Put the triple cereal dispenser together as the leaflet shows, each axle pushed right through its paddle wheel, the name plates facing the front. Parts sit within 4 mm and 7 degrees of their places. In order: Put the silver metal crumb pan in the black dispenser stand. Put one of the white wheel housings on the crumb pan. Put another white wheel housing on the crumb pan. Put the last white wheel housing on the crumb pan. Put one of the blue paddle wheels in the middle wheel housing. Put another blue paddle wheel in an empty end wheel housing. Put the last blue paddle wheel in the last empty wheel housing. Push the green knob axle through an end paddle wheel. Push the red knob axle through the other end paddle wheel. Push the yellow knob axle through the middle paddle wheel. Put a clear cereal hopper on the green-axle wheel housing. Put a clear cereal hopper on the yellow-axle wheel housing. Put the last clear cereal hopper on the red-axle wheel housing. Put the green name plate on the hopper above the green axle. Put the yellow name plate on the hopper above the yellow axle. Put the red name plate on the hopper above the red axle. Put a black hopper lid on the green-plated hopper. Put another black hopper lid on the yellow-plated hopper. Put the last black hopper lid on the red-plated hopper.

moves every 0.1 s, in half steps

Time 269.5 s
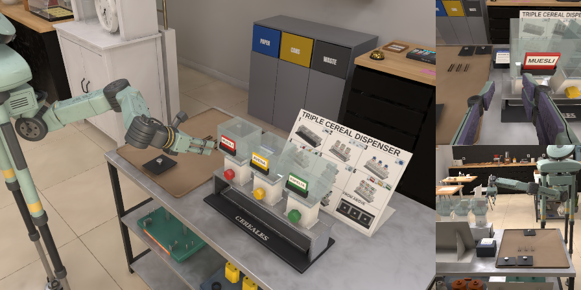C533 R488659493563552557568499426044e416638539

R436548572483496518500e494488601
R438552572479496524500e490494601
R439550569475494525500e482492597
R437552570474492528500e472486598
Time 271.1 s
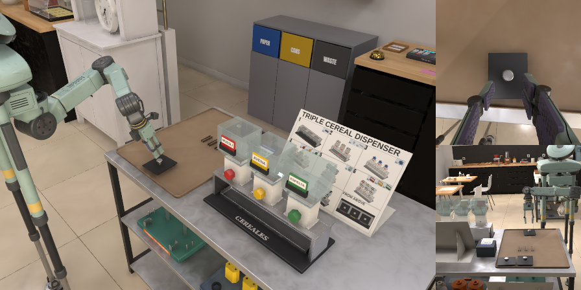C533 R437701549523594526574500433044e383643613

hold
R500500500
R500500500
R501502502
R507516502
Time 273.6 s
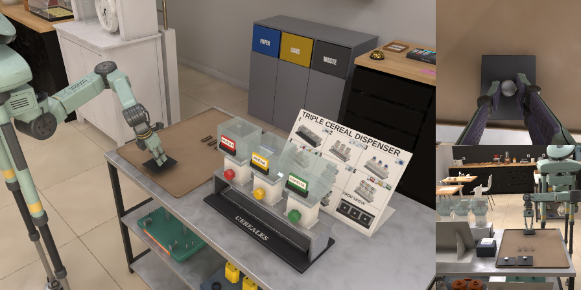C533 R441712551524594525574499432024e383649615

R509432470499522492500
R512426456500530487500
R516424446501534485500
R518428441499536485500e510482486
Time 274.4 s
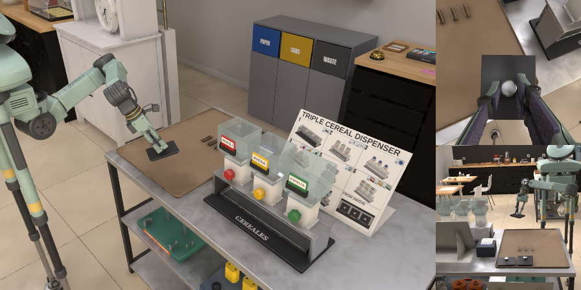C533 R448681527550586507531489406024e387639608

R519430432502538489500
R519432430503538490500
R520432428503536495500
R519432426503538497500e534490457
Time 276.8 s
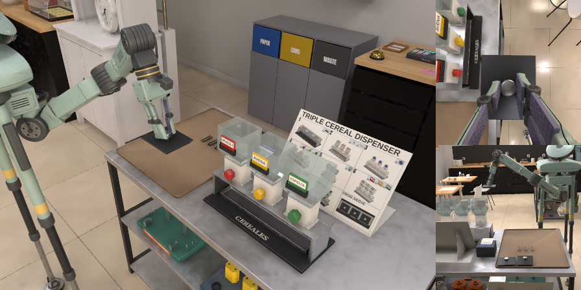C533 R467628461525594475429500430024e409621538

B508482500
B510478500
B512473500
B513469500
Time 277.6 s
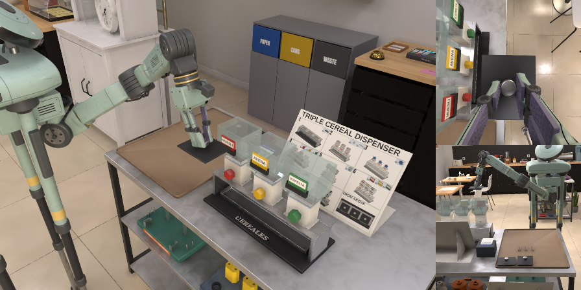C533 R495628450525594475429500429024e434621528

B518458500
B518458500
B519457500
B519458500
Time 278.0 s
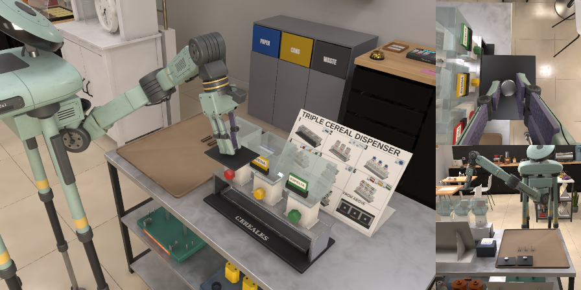C533 R513628443525594475429500429024e453621521

B518459500
B516463500
B515465501
B514468501
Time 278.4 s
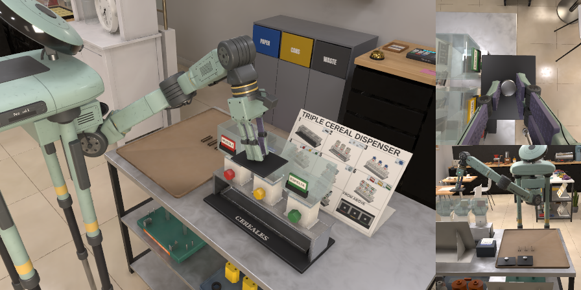C533 R530628436525594475429500429024e470621514

B512472500
B511475500
B509480500
B507485500
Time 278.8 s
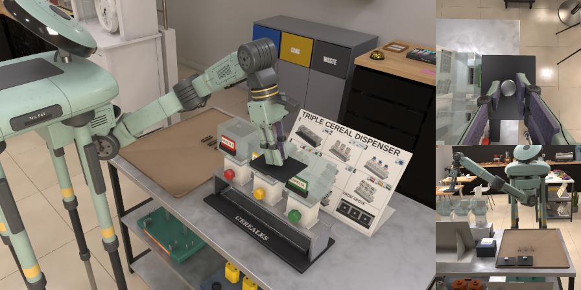C533 R540628432525594475429500429024e481621510

B504490500
B502495500
hold
hold
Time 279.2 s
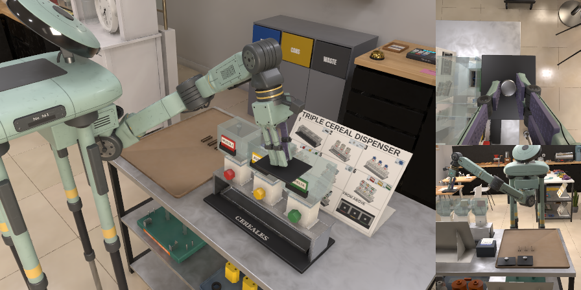C533 R542628432525594475429500429024e484621509

hold
hold
R517500513
R535502528
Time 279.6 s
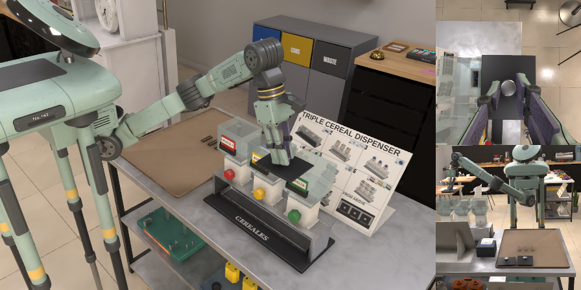C533 R544628434525594475429500429024e484621509

R554504541
R565508548
R564512550
R562518551
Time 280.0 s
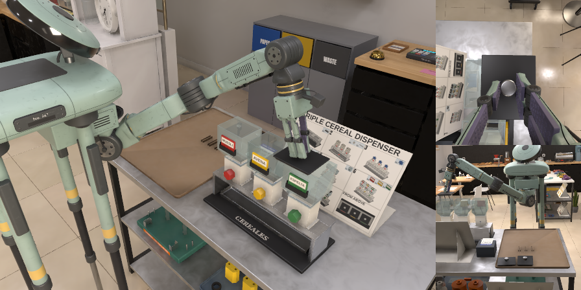C533 R557630444525594475429500429024e485622508

R553522543
R542526536
R524526521
R511528509
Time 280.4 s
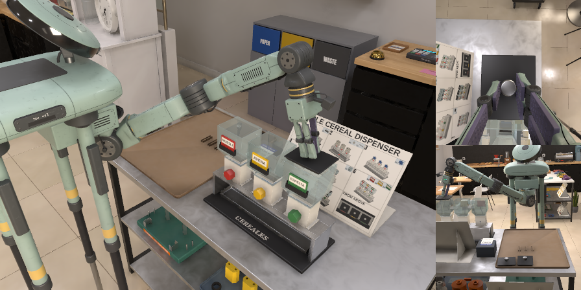C533 R565636450525594475429500429024e486625509

R503526503
R500522500
R498510501
hold
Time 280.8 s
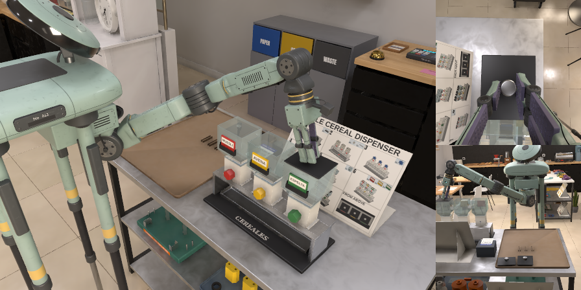C533 R565639451525594475429500429024e488628513

R500502500
hold
R502502499500502500518
hold
hold
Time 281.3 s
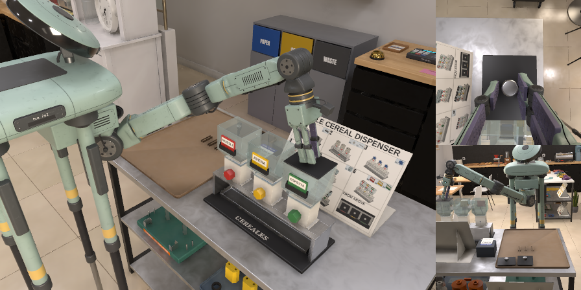C533 R565639451525594475429500430034e488628513

hold
hold
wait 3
R497490503
R494476506
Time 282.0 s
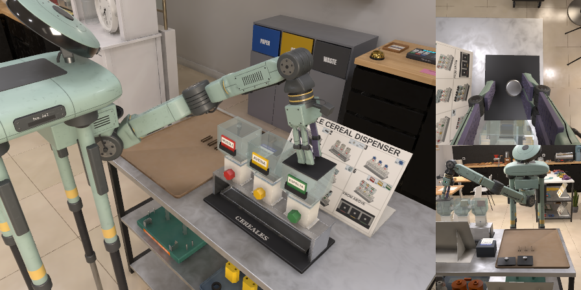C533 R565639451525594475429500430042e488627513

R492468507
R492470507
R495482504
hold
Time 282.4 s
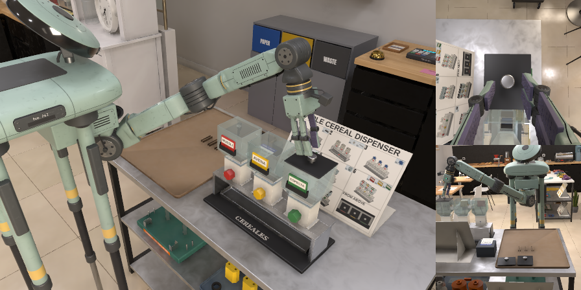C533 R563633452525594475429500430042e486624512

R500500500
hold
R499498504
R498490520
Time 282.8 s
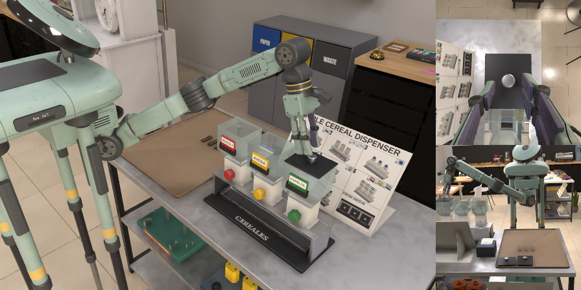C533 R563633453525594475429500430042e486624512

R496482539500500500503
R491484568500500500503
R489492592
R487504606
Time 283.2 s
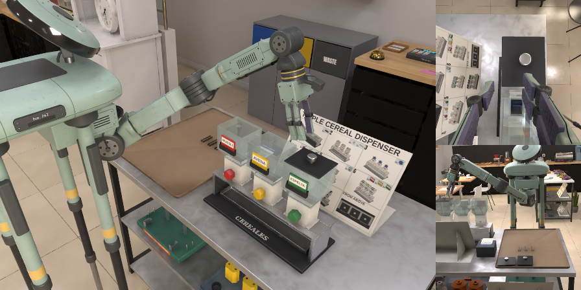C533 R561630469525594475429501430045e485623524

R487514610
R487520606
R488526608e484530590
R487528606
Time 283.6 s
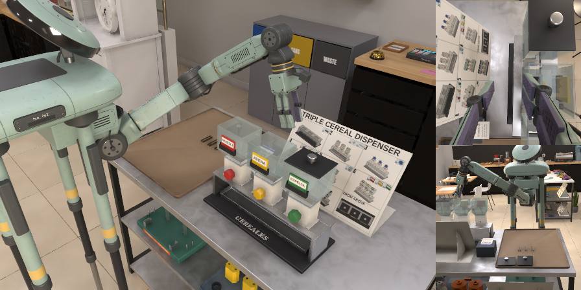C533 R558635493526593475429501430045e481628545

R488532608501498502500
R489532603
R489534603
R489536605501498502500
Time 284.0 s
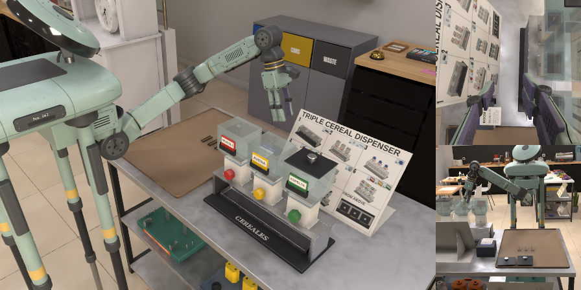C533 R556642515525594476429501429045e475635563

R487540606
R487540599
R488542601501498502500
R489542599e457514546
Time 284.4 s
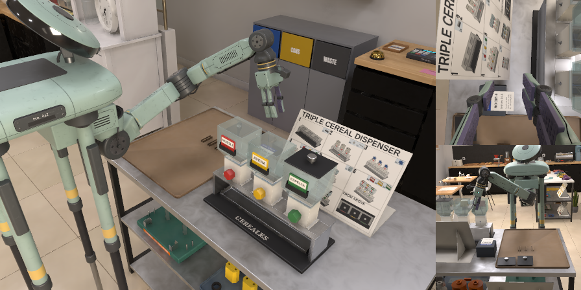C533 R553651538525594476430500428045e467641575

R488544601
R487544597502498499500
R488548597
R488550597
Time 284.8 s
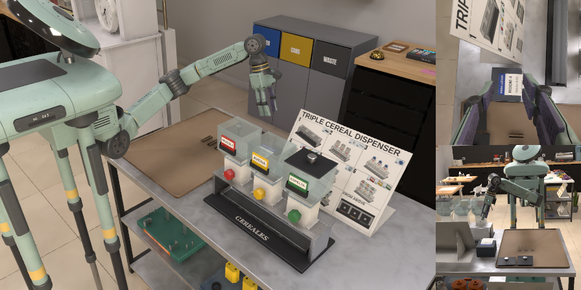C533 R550661559526594477431501428045e457646585

R489552599501498502500
R488554597
R488556595500498500500
R489558592500498500500
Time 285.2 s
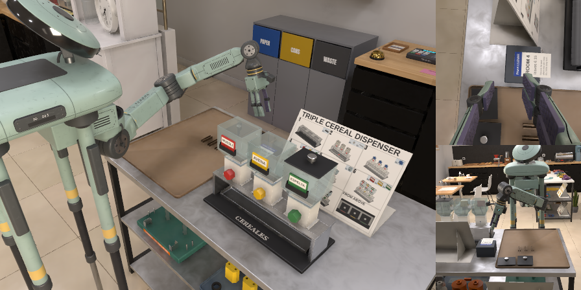C533 R548673580525594477432500427045e451653590

R491562592
R490566588502498499500
R489570586
R490572577
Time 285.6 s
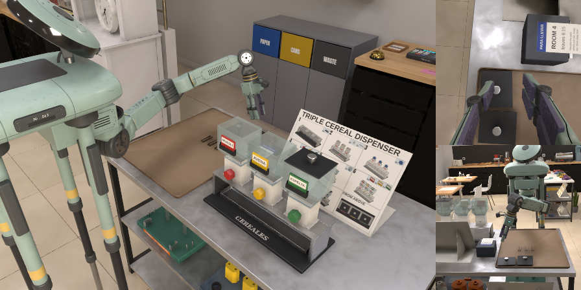C533 R545688599526594477432500426045e447660594

R493574568500498500500
R493566555
R493556542
R497530522502498499500
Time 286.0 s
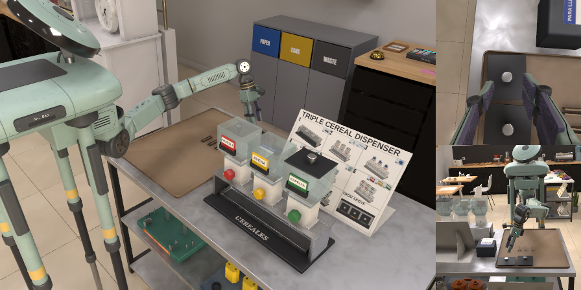C533 R544701610525594477433500426045e446666595

hold
hold
hold
hold
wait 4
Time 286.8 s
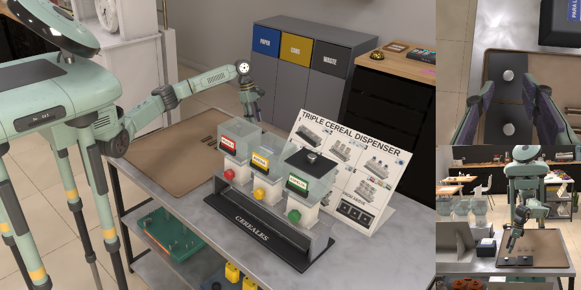C533 R544701610526594478434501425045e446667595

R503518497
R508536493498498501500
R511548490
R511550490
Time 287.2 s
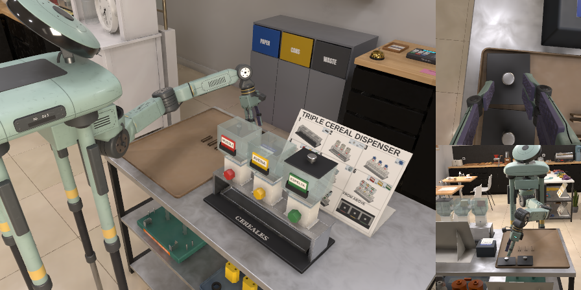C533 R545708609526594477434500425045e446670595

R511546490
R509538490
R504522494
hold
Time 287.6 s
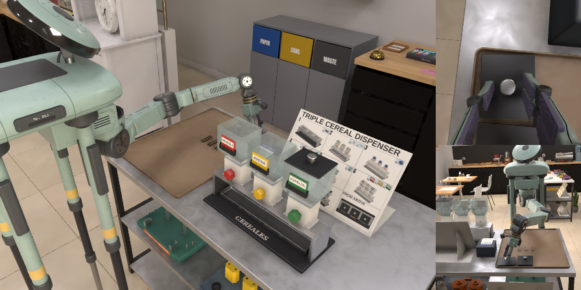C533 R547716607526594477434500425045e447674594

hold
R500500500500500500470
hold
hold
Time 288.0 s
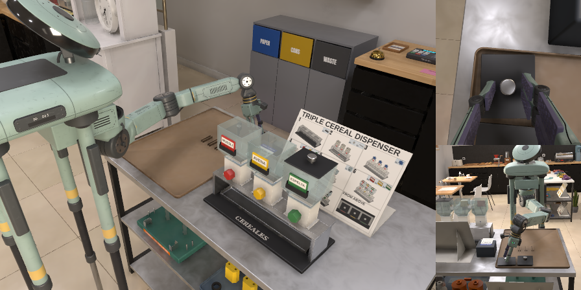C533 R547716607526594477434500425038e447674594

hold
hold
hold
hold
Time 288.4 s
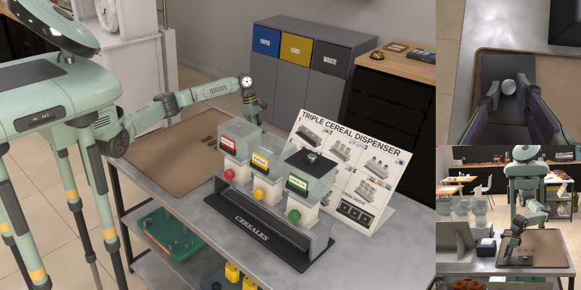C533 R547716607526594477434500425024e447674594

hold
hold
hold
R500474500
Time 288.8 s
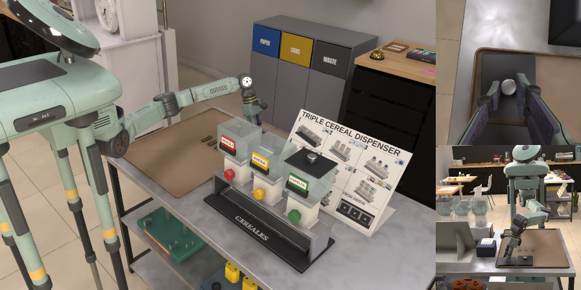C533 R547715607526594477434500425024e447674594

R500444500
R500416500
R501402497
R500394487
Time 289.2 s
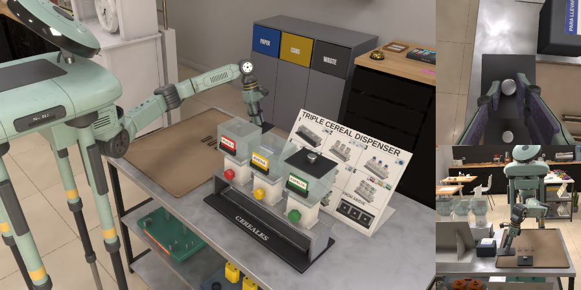C533 R547696607526594477434500425024e449665593

R495392479
R494394468500502500500
R492400458e509456489
R491404448
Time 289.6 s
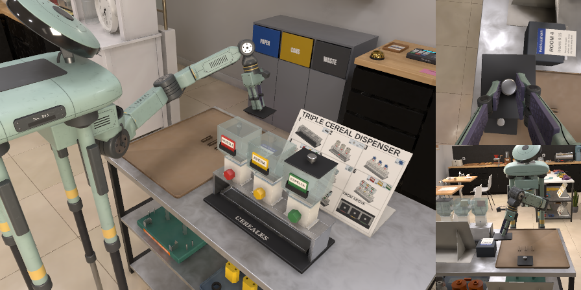C533 R546674599526594477434500425024e450654591

R489410443501502502500
R487414437e498448488
R486420429498504501500e492444488
R484428423
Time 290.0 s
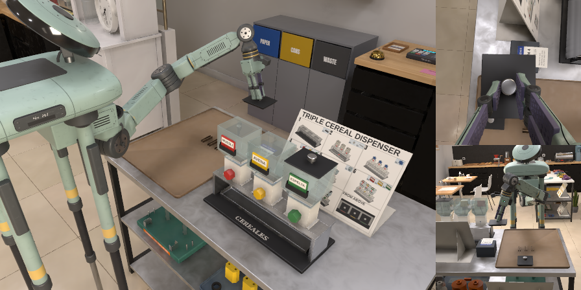C533 R543655584525594477432500426024e449643589

R482432417
R483438413500502500500
R481442407
R481450405498502501500
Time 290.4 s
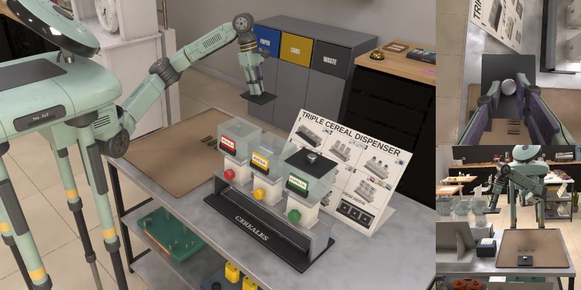C533 R539642564525594478432501427024e449635586

R481456405498502501500
R481460401
R482462396500504500500
R480468397
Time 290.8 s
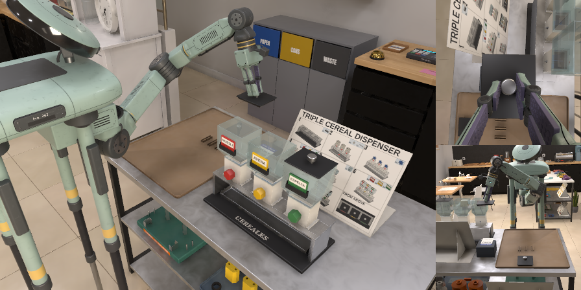C533 R535634543524594477430501428024e450629582

R479470395498502501500e521484476
R479476395498502501500e527488474
R479478395e526482470
R479482393
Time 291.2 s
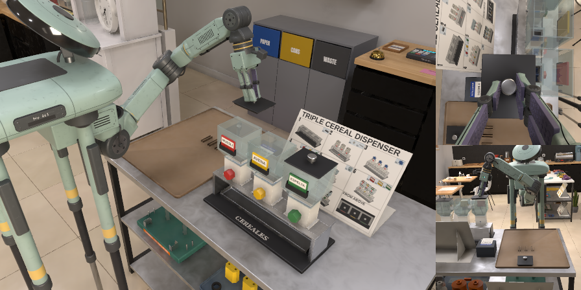C533 R530629520524594476430500429024e455625577

R479484393498502501500
R479488395
R479490393500502500500
R478492391500502500500e535486452
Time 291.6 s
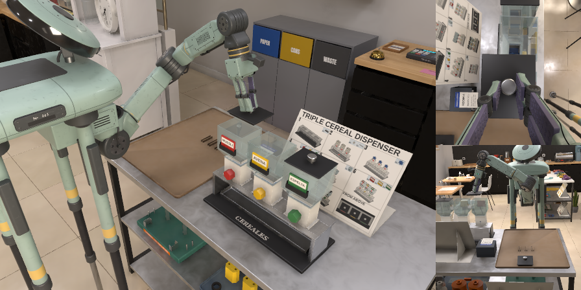C533 R526626497524594477429500430024e460619568

R479494393e548504450
R479498393498504501500e551506445
R479500395e541498442
R479500393e545504434
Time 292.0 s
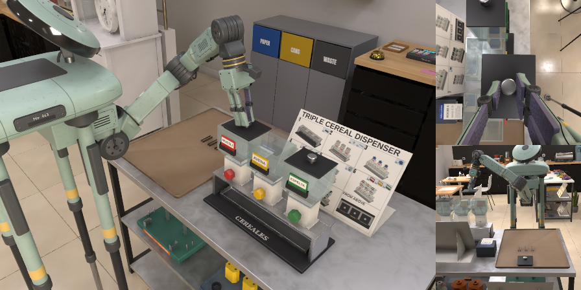C533 R521626473523594476428500431024e470619556

R480502397e541502433
R484506415499502498500e526496445
R486504435
R492502465
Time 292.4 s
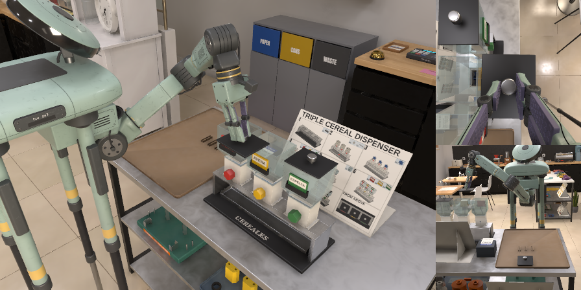C533 R518627456524594476427500431024e476618543

R499500490
R500500500
hold
R503500503
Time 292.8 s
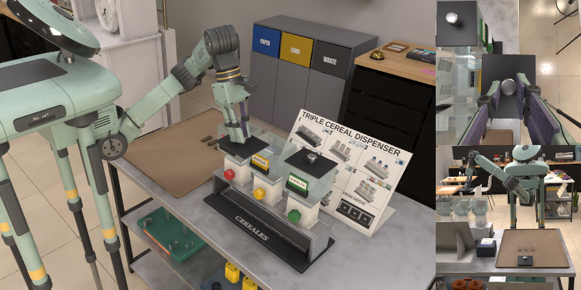C533 R518627456524594475427500431024e476618542

R517500513
R535502528499500503500
R553504543
R564506552498498501500
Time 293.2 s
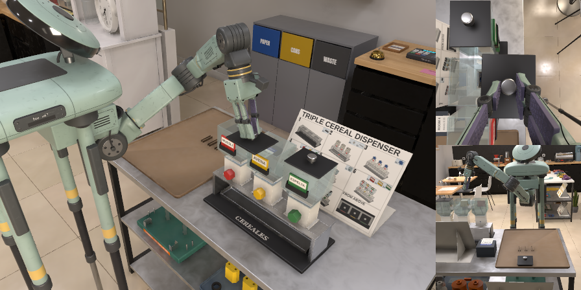C533 R527627463522594474427499431024e477620544

R564510552
R562516551
R556524547
R544526538
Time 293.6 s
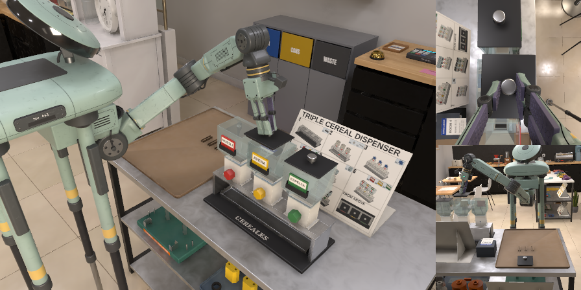C533 R539631473522594474428498431024e478624547

R527526523
R511528509
R503526501
R500522500
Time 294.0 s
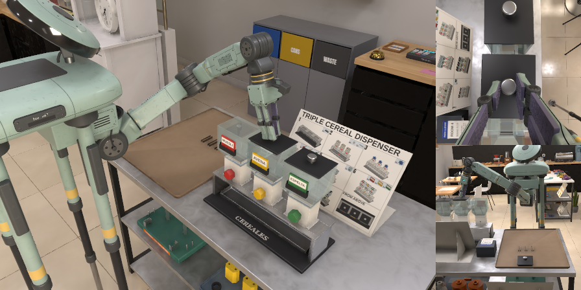C533 R542637475523594475428499431024e478627550

R500512500
R500502500498500501500
hold
hold
